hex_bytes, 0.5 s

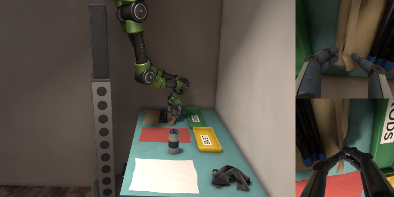R 198 642 1718, 14 99 -1, 99 -14 -5, 0, tips 0 -8 146, 12 3 147, -12 3 146. L 217 670 1918, 2 100 0, -100 2 6, 31, tips 0 25 145, 12 -23 146, -12 -23 147. Base. Camera 1491, 0 28 96, 100 1 0

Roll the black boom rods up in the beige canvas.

800800800800800800FFF800800800800800800800800800803800838800800800C14800800800800800800800800800800800800
